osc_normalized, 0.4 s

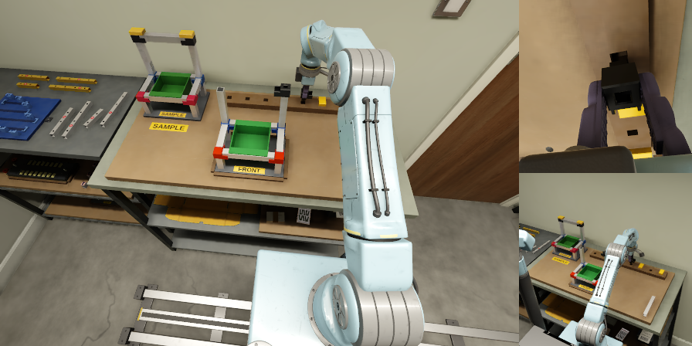R 729 102 98, 0 0 -100, 100 0 0, 26. Base. Camera 10 192 658, 54 6 -84, 10 -99 0

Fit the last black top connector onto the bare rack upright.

[-0.187, 0.242, 0.406, 0.000, 0.000, 0.000, 0.50, 0.000, 0.000, 0.000]
